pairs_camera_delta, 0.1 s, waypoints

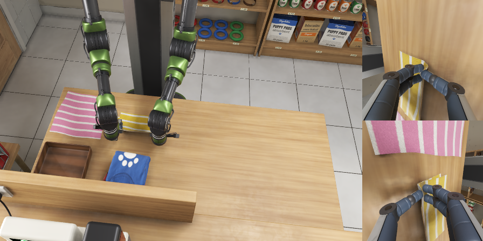R -297 40 1562, 4 -3 100, 11 -99 -4, 0, tips 0 -7 142, 12 8 144, -12 8 145. L -89 62 1556, 4 -3 100, -11 99 4, 0, tips 0 6 142, 12 -6 145, -12 -7 144. Base. Camera 1356, 4 -56 -83

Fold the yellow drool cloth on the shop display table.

R: position x=+0 y=-8 z=-10 rotation rx=-2.9 ry=-0.2 rz=+0.0 thumb thumb_x=+0 thumb_y=+14 thumb_z=-7 index index_x=+0 index_y=-11 index_z=-5 middle middle_x=+0 middle_y=-12 middle_z=-5 | L: position x=+1 y=-8 z=-9 rotation rx=-3.1 ry=-0.6 rz=+0.2 thumb thumb_x=+0 thumb_y=-13 thumb_z=-7 index index_x=+0 index_y=+10 index_z=-4 middle middle_x=+0 middle_y=+11 middle_z=-5 | base forward=+0 left=+0 turn_left=+0.0
